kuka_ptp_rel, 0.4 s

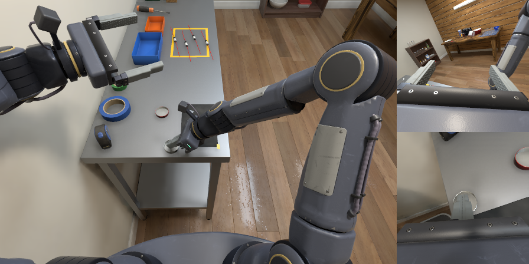R joints -4 45 13 108 45 20 81, 455 54 24, 12 71 -70, 94 -30 -15, 0. L joints -8 -1 -5 110 77 53 49, 457 72 391, 46 -88 -7, -83 -41 -38, 110. Torso joints 480. Camera 46 -5 635, 59 -5 -80, -8 -100 0

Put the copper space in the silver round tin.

R: PTP_REL {A1 0.33, A2 0.33, A3 0.19, A4 0.08, A5 0.11, A6 -0.27, A7 -0.40}
R: GRIP(12.0)
